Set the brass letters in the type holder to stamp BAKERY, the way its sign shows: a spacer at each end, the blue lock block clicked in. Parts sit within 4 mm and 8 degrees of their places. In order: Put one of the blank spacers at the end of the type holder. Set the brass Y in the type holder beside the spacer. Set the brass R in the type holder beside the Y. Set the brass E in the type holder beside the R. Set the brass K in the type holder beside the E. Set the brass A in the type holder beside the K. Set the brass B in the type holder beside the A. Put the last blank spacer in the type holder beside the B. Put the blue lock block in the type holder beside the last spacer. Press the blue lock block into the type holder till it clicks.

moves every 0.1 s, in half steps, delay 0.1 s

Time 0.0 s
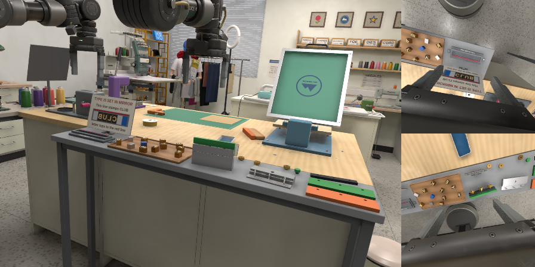C514 R503517460500600500592500460110e473475391 L401519499500600500408500540110e362478433

hold
B501500497
B503500488
B506500476
R503502499 B509500465
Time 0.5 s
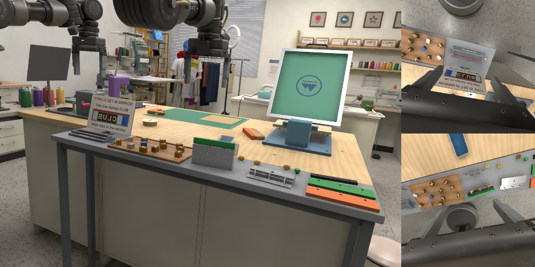C514 R507517458500600500590500457110e475475389 L406519500500600500410500543110e366479435

R505502498 L506500500 B513499454
B515499445
L504500500 B517499437
B519499432
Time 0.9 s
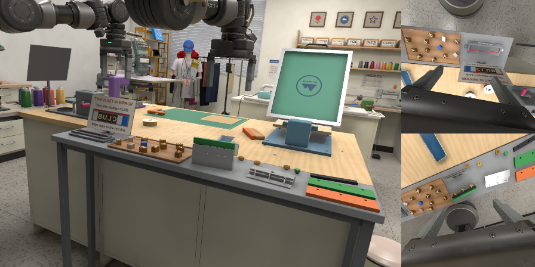C514 R523517445500600500584500445110e481475383 L429519501500600500416500555110e378478441

R501500498 B520499426
B521498421
L503500499 B521498420
B521498423
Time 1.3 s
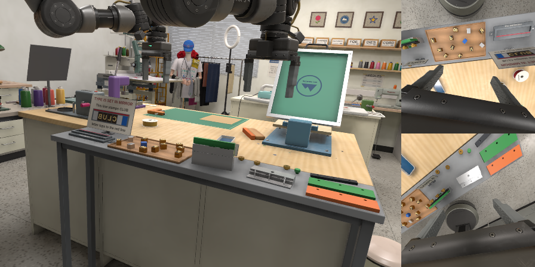C514 R548517417500600500567500426110e492475365 L471519494500600500433500574110e409478450

B521498425
B519499430
B517499436
B516499442
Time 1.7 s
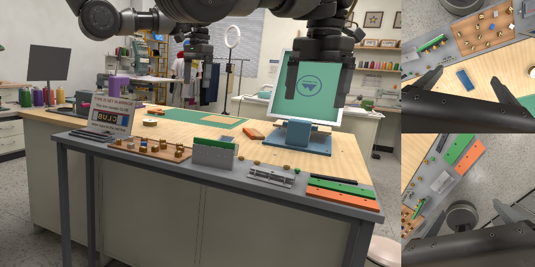C514 R561517392500600500552500414110e496475354 L501520483500600500448500586110e428478451

L496498500 B514499451
B511499461
R499498502 B507499472
R497498503 B504500483
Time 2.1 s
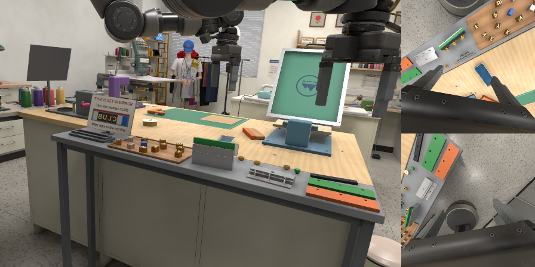C514 R568518373500600500539500408110e498475343 L520519471500600500461500592110e445478449

R496496505 L495498502
R497498503
hold
hold
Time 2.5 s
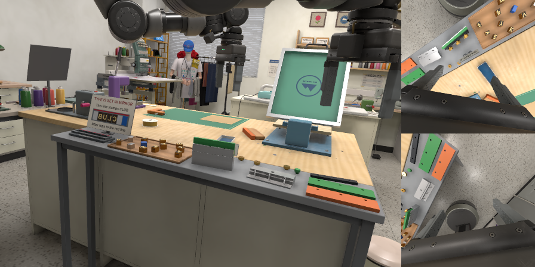C514 R568517370500600500538500407110e498475341 L522519469500600500462500593110e449479449

hold
hold
L506496500503502497500
L516492502507504492500
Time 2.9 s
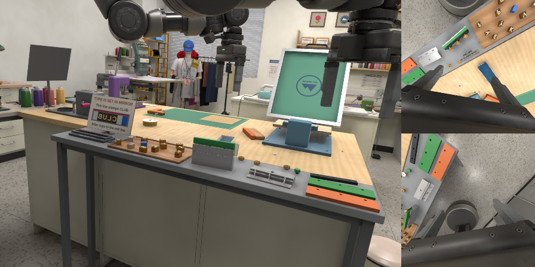C514 R568517370500600500538500407110e498475341 L522519469500600500462500593110e448479449

L531484504513508488500
L548476500518512481500
L563468493523516475500
L571462483525520471500
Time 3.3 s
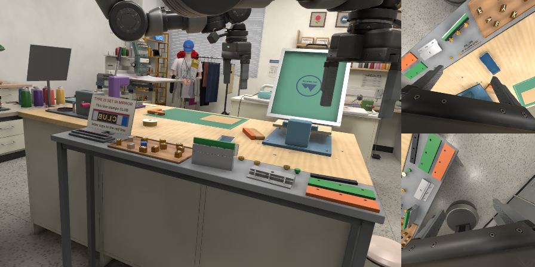C514 R568517370500600500538500407110e498475341 L529516469510599510468494595110e449478451

L576456472524522467500
L576452462521524463500e512486535
L573452452516522461500e513480544
L567456445511518461500e513476553
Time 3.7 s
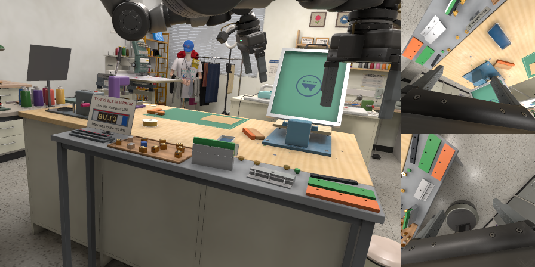C514 R568517370500600500538500407110e498475341 L545507463535591523480484597110e450476457

L555468438504516463500e512472556
L538482433500518468500e512470561
L517500431493520475500e509466564
L495522433489520485500e506464565
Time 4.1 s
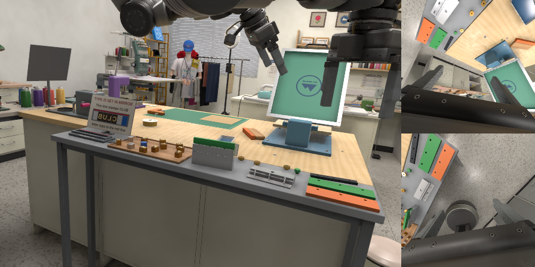C514 R568517370500600500538500407110e498475341 L554501451558579520488484598110e453470469

L470544440485520494500e504460566
L445564454483518504500e500458569
L425580476481512514500e496456568
L405592500480506522500e494454569
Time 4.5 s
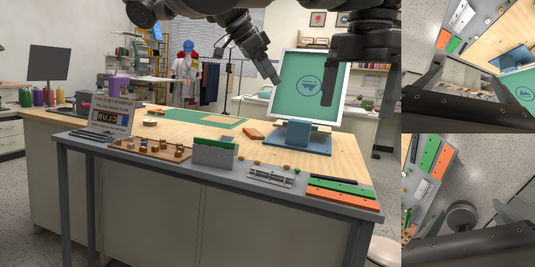C514 R568517370500600500538500407110e498475341 L545513440561579503501495600110e455460485

L388596522482500529500e491452565
L375594542484492534500e488452562
L367588558486486540500e486452557
L361580571490482541500e485454552
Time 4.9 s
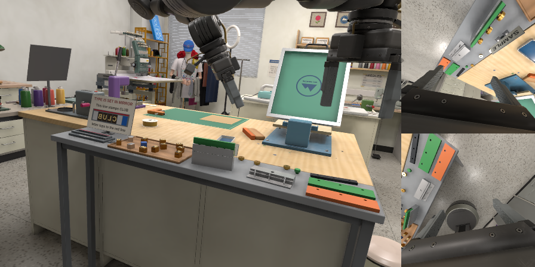C514 R568517370500600500538500407110e498475341 L525530445545589496498505600110e453453495

L363566576492478540500e485458548
L364556581497476540500e485460543
L374542577498476538500e486466535
L388530569500476532500e486470529
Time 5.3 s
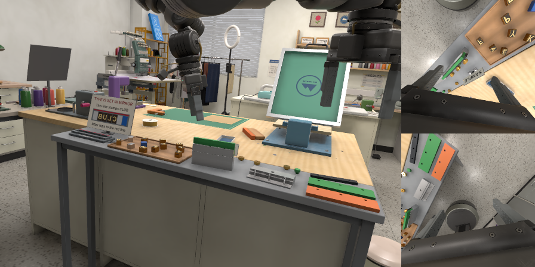C514 R568517370500600500538500407110e498475341 L497543461521598497481507598110e449445505

L403522560501478529500e488474523
L423514547502482522500e491480516
L445508534502488516500e493486512
L467504519503492510500e497492507
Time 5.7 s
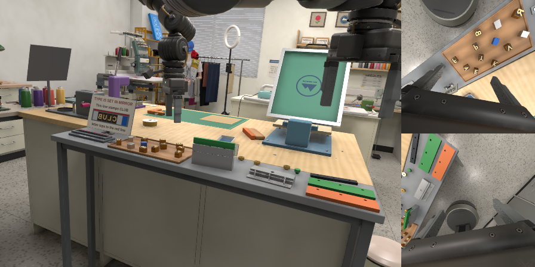C514 R568517370500600500538500407110e498475341 L479547472503600499467502594110e446439510

L486500507
hold
L500500500
hold
hold
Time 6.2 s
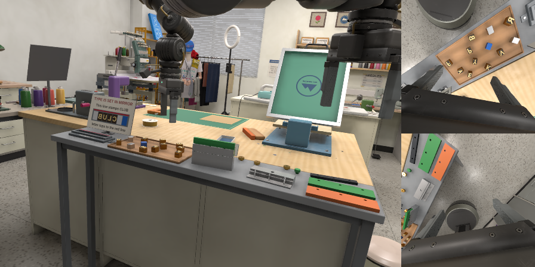C514 R568517370500600500538500407110e498475341 L476547474500600500464500593110e446438511

L491500505499500502460
L478500513499500502460
L447500530500502500460
L420500548500502500460
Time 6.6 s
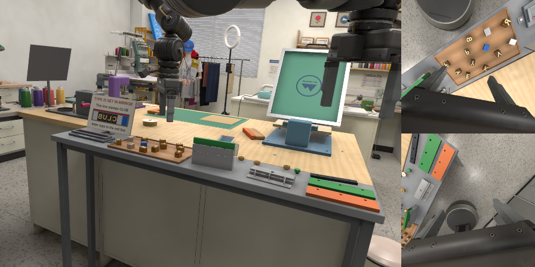C514 R568517370500600500538500407110e498475341 L473547475500600500465500594087e444438512

L400508561500502500460
L398518560498502499466e408486541
L401536559e417492529
L414548552
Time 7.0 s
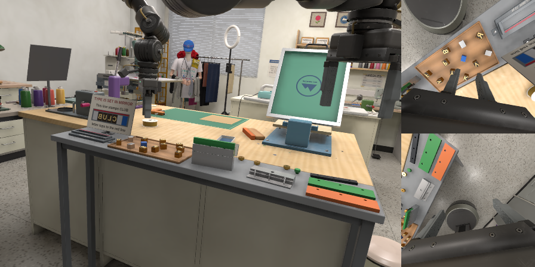C514 R568517371500600500538500407110e498475341 L452551489500600499466500594032e424435522

L435558538
L455556525
L474550516
R500500500 L489538506
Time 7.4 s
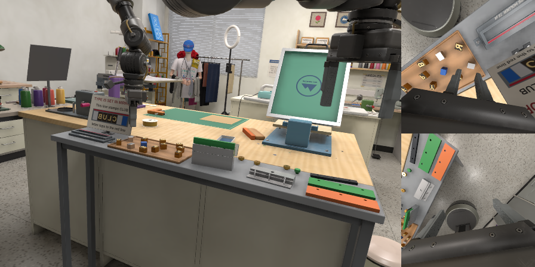C514 R568517370500600500538500407110e498475341 L441562495500600499466500594032e417440521

L497524501
L501512498
hold
L500500500
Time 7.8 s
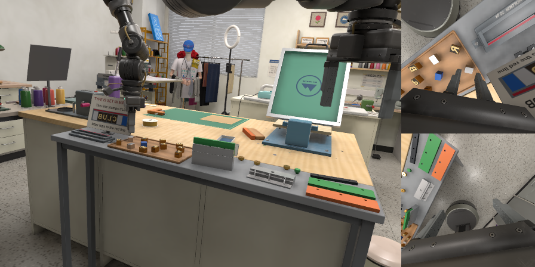C514 R568517370500600500538500407110e498475341 L441566495500600499466501594032e418442520

hold
hold
hold
L498508499
L497516501
